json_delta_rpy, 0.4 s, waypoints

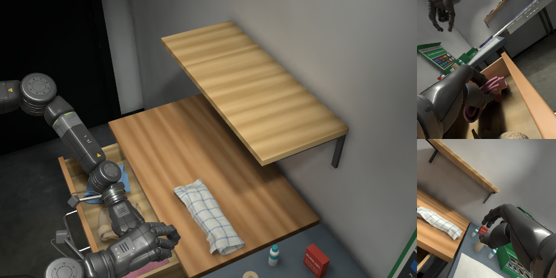R 510 -374 960, 67 8 -74, 74 8 67, 22, tips 15 28 124, 23 66 125, 6 66 125, -10 40 66, -22 39 60. L 469 -201 722, 3 -50 -87, -5 87 -50, 8, tips 18 -31 125, 24 -55 126, 5 -53 126, -10 -43 56, -22 -42 51. Base. Camera 348 -911 1771, 32 66 -68, 89 -45 -1

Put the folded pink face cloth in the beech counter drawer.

{"right": {"position": {"x": 0.0, "y": 0.1, "z": 0.1}, "thumb": {"thumb_x": 0.0, "thumb_y": -0.3, "thumb_z": -0.1}, "index": {"index_x": 0.0, "index_y": -0.1, "index_z": 0.0}, "middle": {"middle_x": 0.0, "middle_y": 0.2, "middle_z": 0.0}, "ring": {"ring_x": 0.0, "ring_y": 0.1, "ring_z": 0.2}, "little": {"little_x": 0.8, "little_y": 0.3, "little_z": -0.7}}, "left": {"position": {"x": 0.2, "y": 13.0, "z": -9.0}, "rotation": {"roll": 3.3, "pitch": 0.4, "yaw": -0.4}, "grip": 0.00, "thumb": {"thumb_x": -1.5, "thumb_y": -22.4, "thumb_z": -7.6}, "index": {"index_x": -3.0, "index_y": 12.2, "index_z": -5.3}, "middle": {"middle_x": 0.0, "middle_y": 9.7, "middle_z": -4.9}, "ring": {"ring_x": -0.1, "ring_y": -0.3, "ring_z": -0.2}, "little": {"little_x": 0.7, "little_y": 0.8, "little_z": 0.7}}}
